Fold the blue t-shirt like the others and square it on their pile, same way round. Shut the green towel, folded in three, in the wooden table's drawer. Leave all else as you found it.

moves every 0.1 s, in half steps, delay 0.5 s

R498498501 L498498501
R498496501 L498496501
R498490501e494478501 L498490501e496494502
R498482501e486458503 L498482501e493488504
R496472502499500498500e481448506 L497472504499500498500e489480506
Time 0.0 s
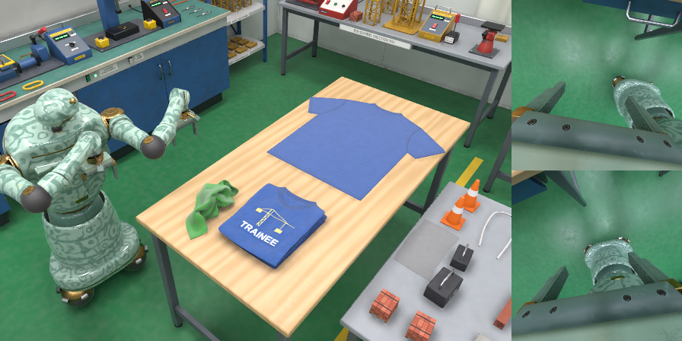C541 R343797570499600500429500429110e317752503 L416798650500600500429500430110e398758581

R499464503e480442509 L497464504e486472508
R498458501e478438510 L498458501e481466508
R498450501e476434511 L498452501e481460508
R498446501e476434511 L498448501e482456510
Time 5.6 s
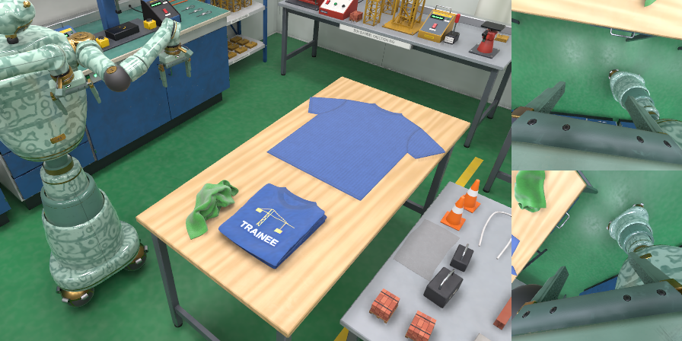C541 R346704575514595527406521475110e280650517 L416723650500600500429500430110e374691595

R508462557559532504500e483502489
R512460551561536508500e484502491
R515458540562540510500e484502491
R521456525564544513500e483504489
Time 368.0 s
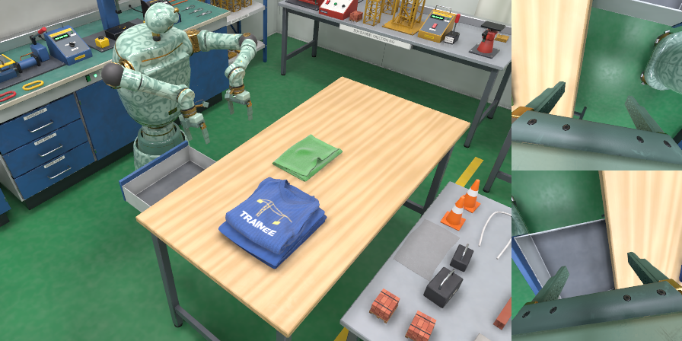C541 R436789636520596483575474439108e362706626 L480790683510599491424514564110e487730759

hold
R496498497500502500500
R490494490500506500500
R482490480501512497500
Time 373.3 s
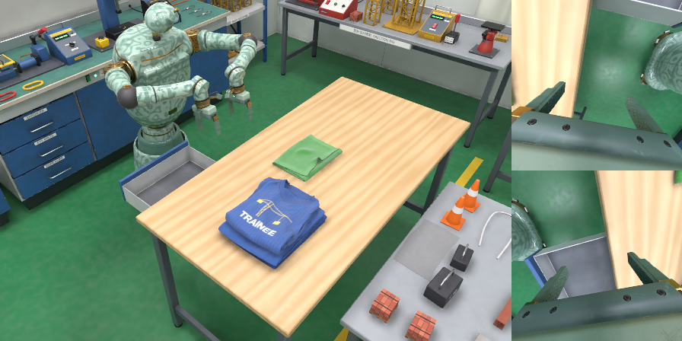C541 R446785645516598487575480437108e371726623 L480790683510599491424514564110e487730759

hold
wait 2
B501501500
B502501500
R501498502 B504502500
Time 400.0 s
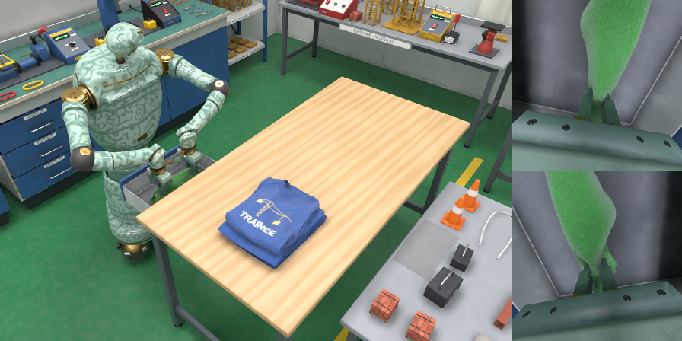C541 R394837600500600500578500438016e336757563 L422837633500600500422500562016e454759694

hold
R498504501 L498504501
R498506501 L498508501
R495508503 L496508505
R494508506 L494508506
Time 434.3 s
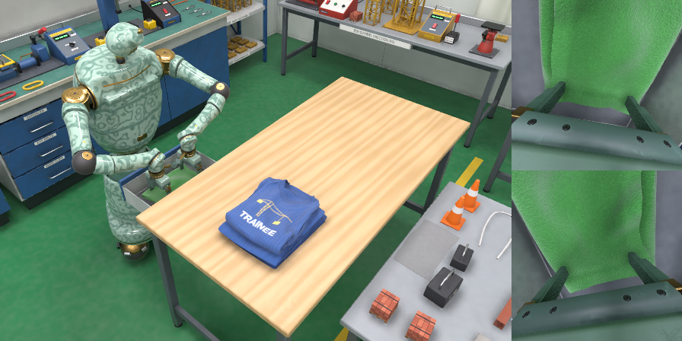C541 R388844605496600503579505438110e335762564 L418844641496600503421495562110e455763698

hold
R498504501 L498504501
hold
R497502499 L501502502
R496502497
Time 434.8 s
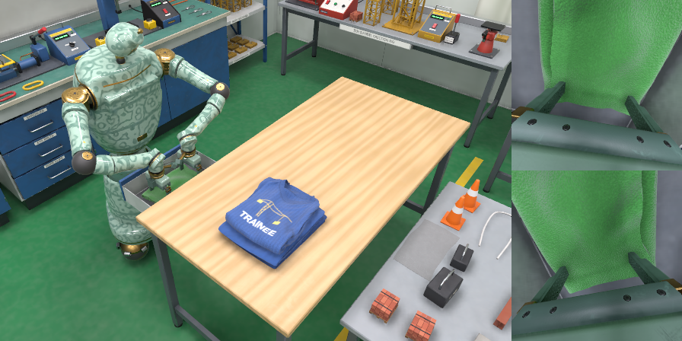C541 R388845605496600503579505438110e335763564 L418845641496600503421495562110e455764698

R495502496
R494502494 L502502504
R494500494
R493500495 L500500504
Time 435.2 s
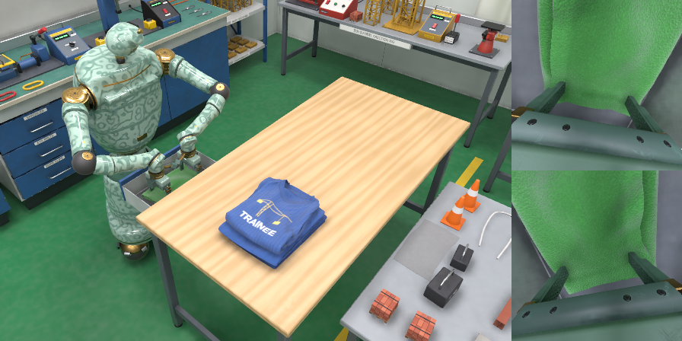C541 R388845605496600503579505438110e335763564 L418845641497600503421496562110e455764698

R493502495 L500500504
R494502494
R494502494
R494502494 L501502502
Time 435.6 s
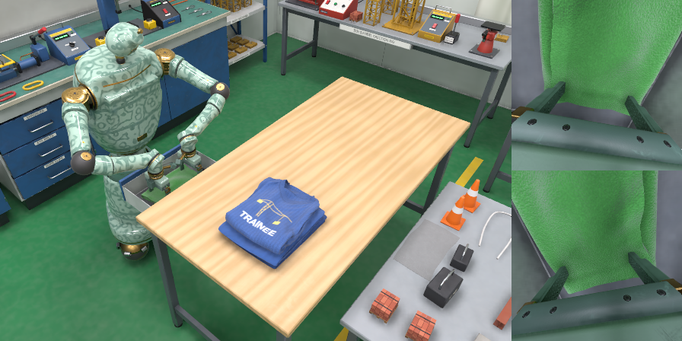C541 R387845604497600503579505439110e334763563 L419845641497600503422496562110e455764698

hold
hold
hold
R496502497
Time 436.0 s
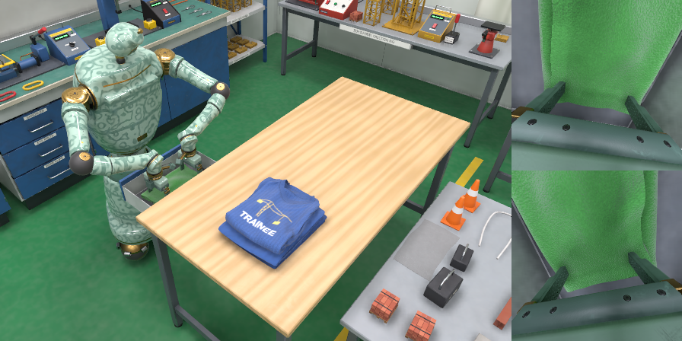C541 R387845603497600503579505439110e333763563 L419845641496600503422495562110e455764698

R495502496 L502502504
R494502494
R493502495 L502500504
L502500504
R495500496
R495498496 L500498504
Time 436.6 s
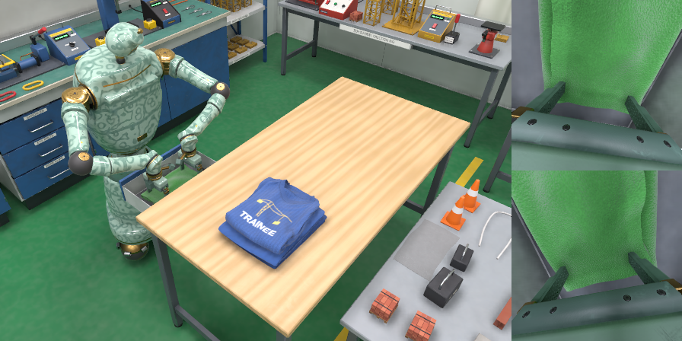C541 R386845603497600503579505439110e332763563 L419845641496600503422495562110e455764699

R496496497 L500496504
R497490499 L501490502
R498484501 L500484500
R500488500
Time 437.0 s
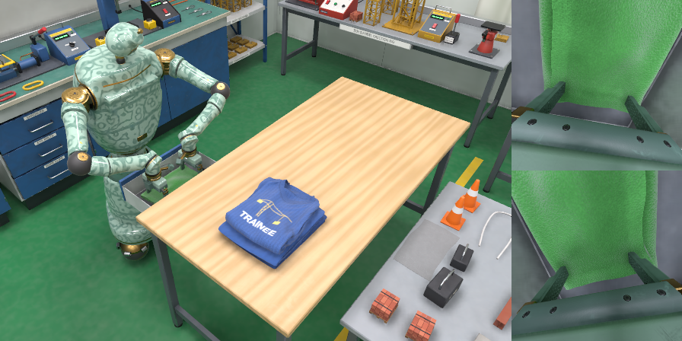C541 R386845602497600503579505439110e331762562 L419845642496600503422495562110e455764699

hold
hold
L498498501
R498496501 L498496501
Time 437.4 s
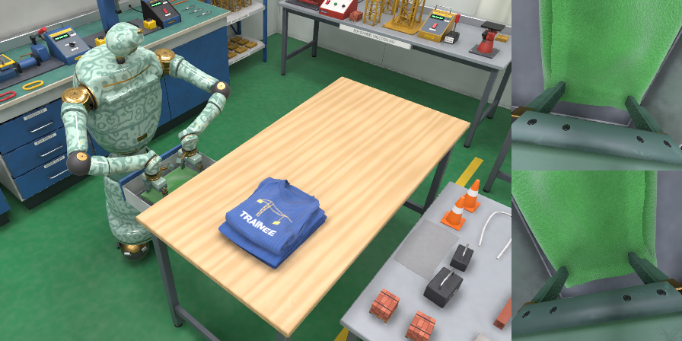C541 R385844602496600503579505439110e331761562 L419844642496600503422495562110e456762699

R498486501 L500486500
R501470502 L500470500
R501448502499500498500 L499448503
R499428503 L499428503499500498500
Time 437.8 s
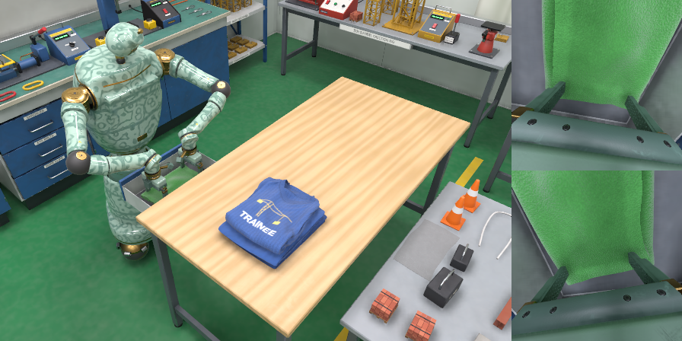C541 R385843601496600503579505438110e331761562 L419843642496600503421495562110e456762699

R501416502499500498500 L500416500498500496500
R501412502498500496500 L500412500
R502414504496500497500 L501414502498500496500
R505420504496500497500 L502420504496502497500
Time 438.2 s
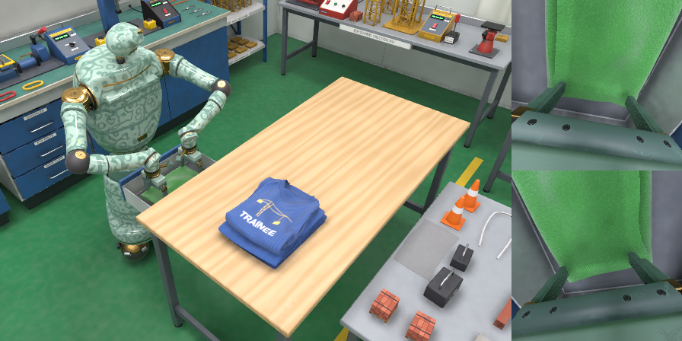C541 R385836602496600503579505438110e331757561 L419836642496600503421495562110e457758699

R504438503 L504440503496500497500
R501460502499500498500 L503460501499500498500
R501482502 L500482500
hold
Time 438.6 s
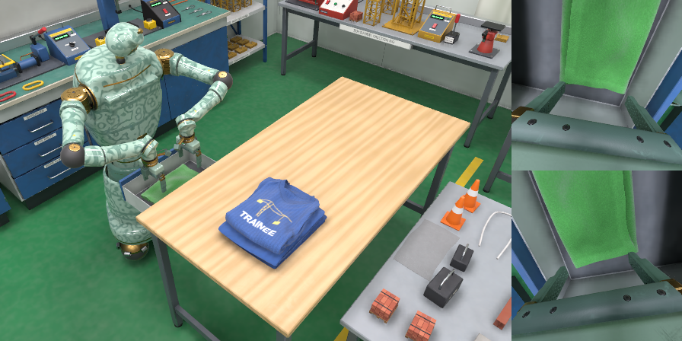C541 R385821602499600502579502438110e330746559 L419821642498600502421497561110e460745700

R500498500 L500500500
hold
B499500500
B491500500
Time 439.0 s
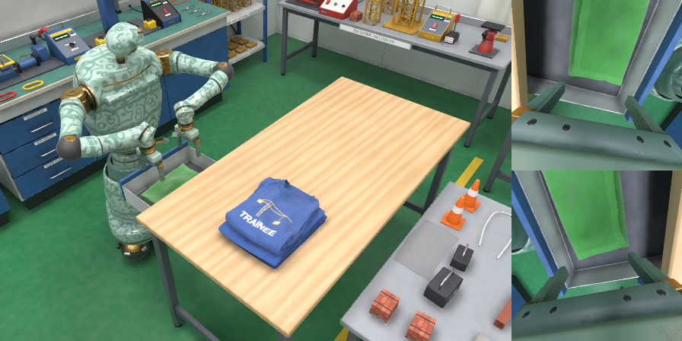C541 R386809602500600500579500438110e330740558 L420809642500600500421500562110e460739701

B477500500
B462500500
L494494506 B451500501
B445500501
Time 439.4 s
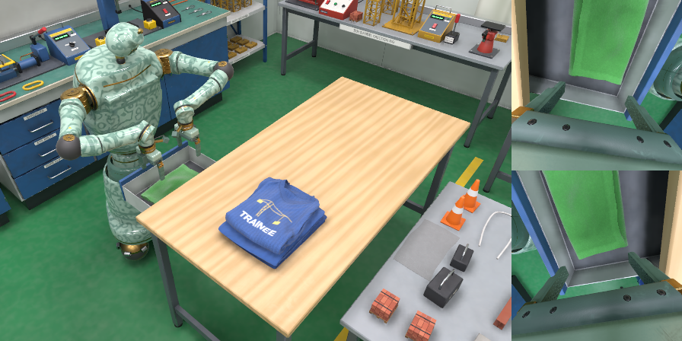C541 R386809602500600500579500438110e329740558 L420809642500600500421500562110e460739701

B444500501
B450500500
B462500500
B477500500
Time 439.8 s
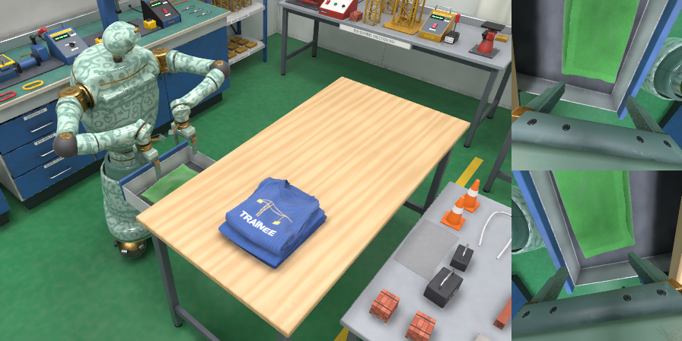C541 R377809609500600500579500438110e318740567 L411809649500600500421500562110e449739710

hold
R504502498
hold
hold
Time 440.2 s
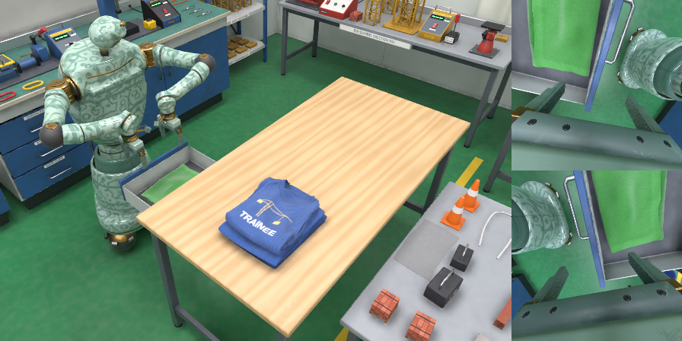C541 R360809624500600500579500438110e302740581 L394809664500600500421500562110e433739724

hold
hold
hold
L495500498498500496469
